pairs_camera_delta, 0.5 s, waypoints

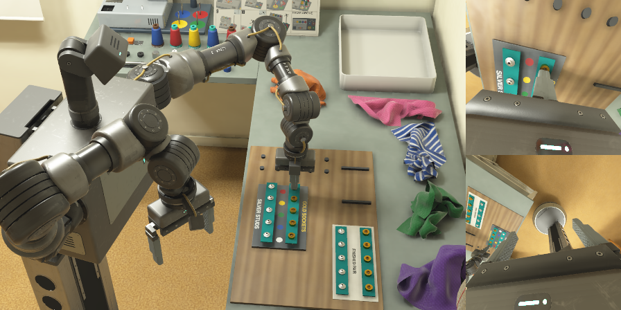R -95 168 1319, 3 75 66, -77 44 -46, 110. L 180 86 2006, 3 75 66, 99 5 -10, 0. Base. Camera 1452, -3 -75 -66

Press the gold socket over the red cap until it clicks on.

R: position x=+2 y=+1 z=+0 rotation rx=+0.0 ry=-0.1 rz=+0.1 | L: position x=+2 y=+9 z=+17 rotation rx=+0.1 ry=+0.0 rz=+0.1 grip=+1 | base forward=+0 left=+0 turn_left=+0.0
